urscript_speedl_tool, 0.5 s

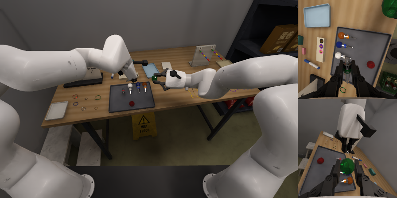R 50 464 565, -99 4 17, 12 -53 84, 33. L -93 475 590, 16 92 35, 34 29 -90, 19. Camera 644, 0 75 66, 100 0 0

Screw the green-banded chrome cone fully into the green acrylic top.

speedl(in_tool([0.000, -0.001, 0.048, 0.00, 0.00, 0.00]), a=5) # right
rq_move(255) # right
speedl(in_tool([0.075, 0.029, -0.034, -0.09, 0.11, 0.77]), a=5) # left
rq_move(255) # left
